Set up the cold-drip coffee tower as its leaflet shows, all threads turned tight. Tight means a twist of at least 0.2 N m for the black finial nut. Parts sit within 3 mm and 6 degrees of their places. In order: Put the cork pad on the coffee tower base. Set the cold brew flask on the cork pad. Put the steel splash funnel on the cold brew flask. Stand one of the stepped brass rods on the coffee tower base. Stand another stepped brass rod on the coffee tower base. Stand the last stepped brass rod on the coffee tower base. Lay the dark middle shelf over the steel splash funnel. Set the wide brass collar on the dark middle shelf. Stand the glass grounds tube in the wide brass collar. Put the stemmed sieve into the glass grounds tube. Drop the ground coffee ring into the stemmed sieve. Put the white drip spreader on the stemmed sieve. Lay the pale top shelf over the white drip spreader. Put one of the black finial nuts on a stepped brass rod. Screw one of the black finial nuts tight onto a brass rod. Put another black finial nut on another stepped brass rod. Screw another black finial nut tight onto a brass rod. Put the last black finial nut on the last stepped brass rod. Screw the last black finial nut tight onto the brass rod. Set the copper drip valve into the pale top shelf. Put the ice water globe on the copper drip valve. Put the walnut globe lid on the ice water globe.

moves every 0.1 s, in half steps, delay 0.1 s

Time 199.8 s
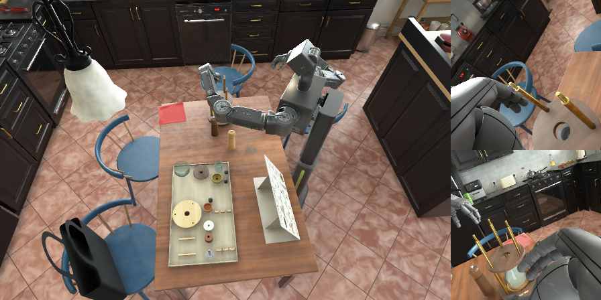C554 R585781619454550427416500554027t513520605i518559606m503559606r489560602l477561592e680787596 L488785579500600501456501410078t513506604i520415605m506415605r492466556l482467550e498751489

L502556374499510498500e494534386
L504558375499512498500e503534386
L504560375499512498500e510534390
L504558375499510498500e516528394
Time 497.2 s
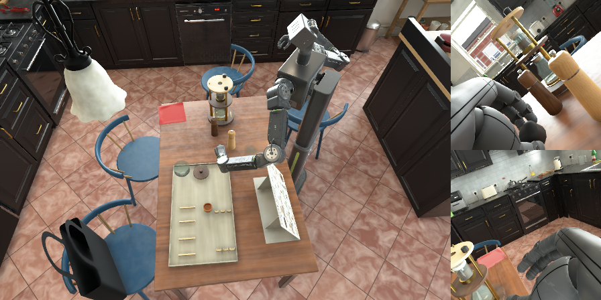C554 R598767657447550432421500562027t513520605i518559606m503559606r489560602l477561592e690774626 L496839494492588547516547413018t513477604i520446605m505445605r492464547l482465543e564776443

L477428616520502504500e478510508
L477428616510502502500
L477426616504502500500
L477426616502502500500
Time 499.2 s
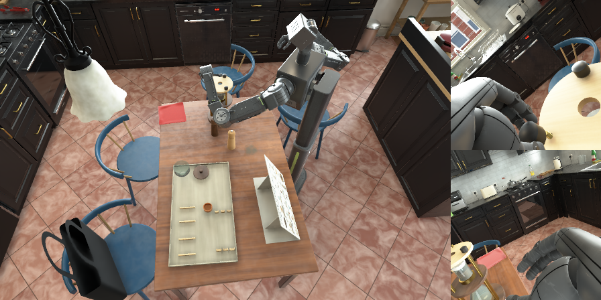C554 R597767657447550432421500562027t513520605i518559606m503559606r489560602l477561592e690774625 L477780593501599514510513401018t512477605i520446605m505446605r492464547l482465543e500766495

L496534524478500500500e484466542
L496540506488500500500
L498528498
L500516496
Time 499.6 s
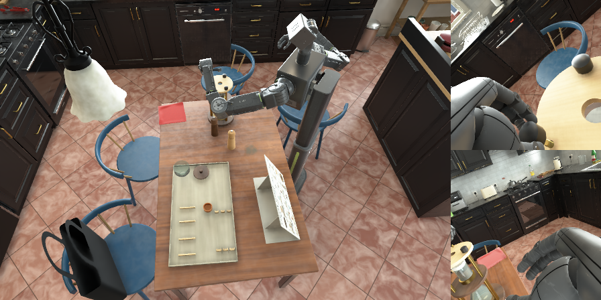C554 R597767657447550432421500562027t513520605i518559606m503559606r489560602l477561592e690775625 L476785598501600500509500400018t512477605i520446605m505446605r492464547l482465543e496759505

hold
hold
hold
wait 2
L502498496
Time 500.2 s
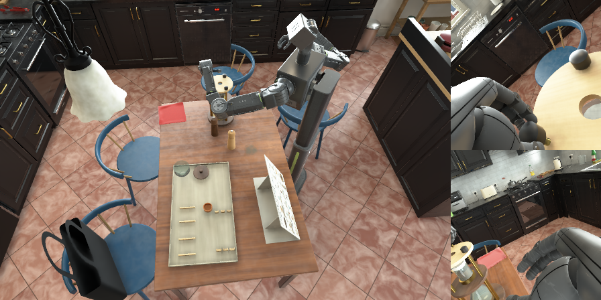C554 R597767657447550432421500562027t513520605i518559606m503559606r489560602l477561592e690775625 L476786598501600500509500400018t512477605i520446605m505446605r492464547l482465543e496760505

hold
L502498496
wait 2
L502502496
L500508498500500498500
L500510498
L500512498498500498500
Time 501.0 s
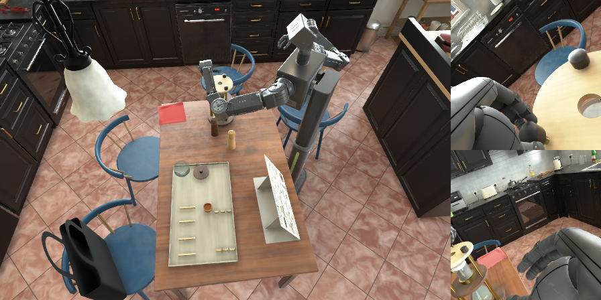C554 R597767657447550432421500562027t513520605i518559606m503559606r489560602l477561592e690775625 L476787598501600500509500400018t512477605i520446605m505446605r492464547l482465543e496760505

L502510498
L502512498
L502512498
L502514496
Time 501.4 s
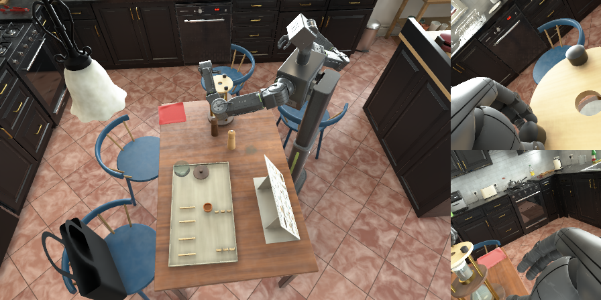C554 R597767657447550432421500562027t513520605i518559606m503559606r489560602l477561592e690775625 L476789598502600499509499400018t512477605i520446605m505446605r492464547l482465543e496761505

hold
hold
hold
L498502498500508502500t500488496i500504498m500509496
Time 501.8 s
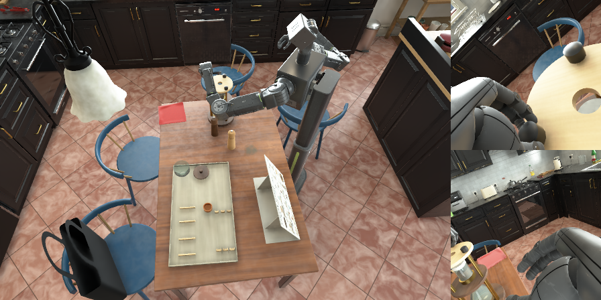C554 R597767657447550432421500562027t513520605i518559606m503559606r489560602l477561592e690775625 L476791598502600499509499400018t512477605i520446605m505446605r492464547l482465543e497762505

L496502500500518504500t500487496
L496502500500544504500
L498502500500568502500m500508497e492478530
L498504500502586500500e486456540
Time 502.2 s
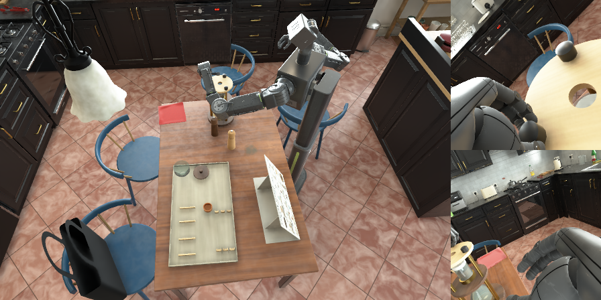C554 R598767657446550432421500562027t513520605i518559606m503559606r489560602l477561592e690775625 L476791598500600499493499400018t514477604i520447605m505446604r492464547l482465543e497761507

L498504498502592500500e484442550
L498504498502594500500e488438562
L498504498500590500500e494438574
L498502498500562500500
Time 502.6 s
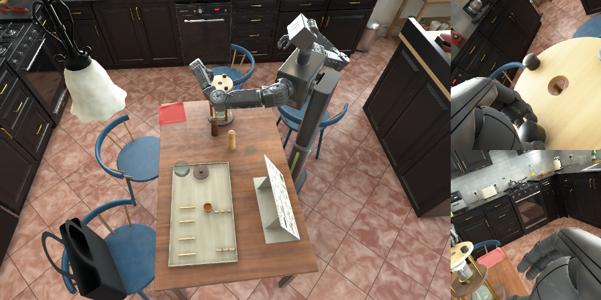C554 R598767657446550432421500562027t513520605i518559606m503559606r489560602l477561592e690775626 L476791598500600499442499418018t514477604i520447604m505446604r492464547l482465543e495753514

L498502498500532500500
hold
hold
hold
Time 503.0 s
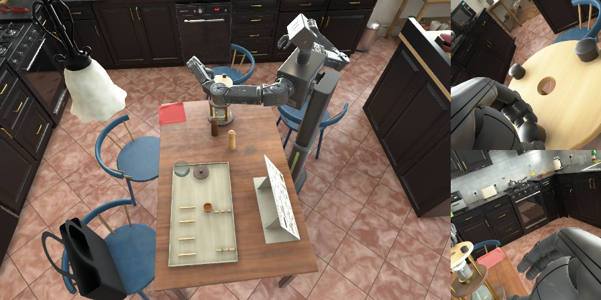C554 R598767657446550432421500562027t513520605i518559606m503559606r489560602l477561592e690774625 L476791598500600500427499432018t514477604i520446604m505446604r492464547l482465543e494748521

hold
L500502498500486500500t498491498i499503500m500506498e498492484
L500502498500466500500t499497499i500501500m500502499e496484462
L500504496500434500500t500501500i500499500m500499500
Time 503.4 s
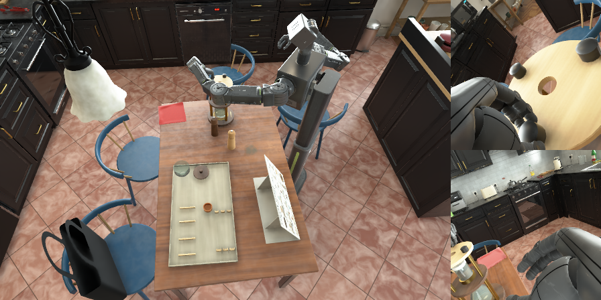C554 R598767657446550432421500562027t513520605i518559606m503559606r489560602l477561592e690774625 L476791598500600499430499429018t513477604i520446605m505446604r492464547l482465543e494747521

L500504496500406500500t501501500i500498500m500499500
L500502496502388500500t501502500i500498500m500499500
L500498496504380500500t501502500i500498500m500498500
L502496496504380500500t500503500i500497500m500497500
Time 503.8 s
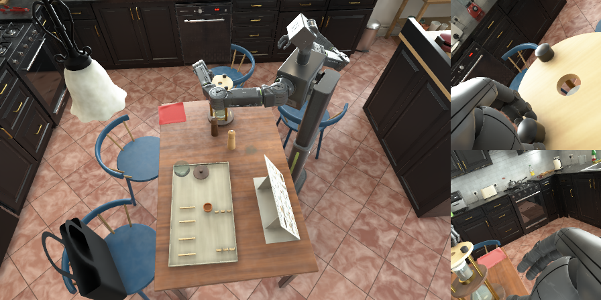C554 R597767657447550432421500562027t513520605i518559606m503559606r489560602l477561592e690774625 L475792598499600497478497403022t513479604i521443605m505444605r492464547l482465543e493745509

L504496498504380500500
L506496500504380502500e498472500
L504496502502380502500m500499500
L502496502502380502500m500499500r500502502l501502502e496482548
